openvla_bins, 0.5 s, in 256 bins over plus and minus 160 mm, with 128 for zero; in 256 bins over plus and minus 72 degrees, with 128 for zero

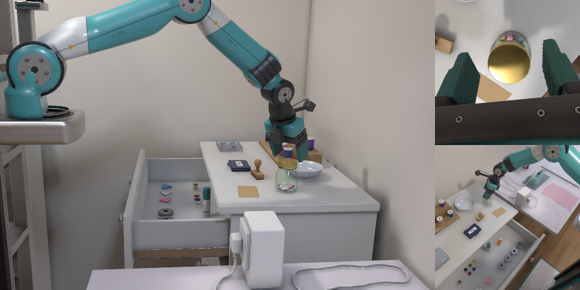R 197 20 1203, 25 83 50, 73 18 -66, 72. Camera 1229, 2 -97 -24

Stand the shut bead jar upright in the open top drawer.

129 139 132 145 133 113 194
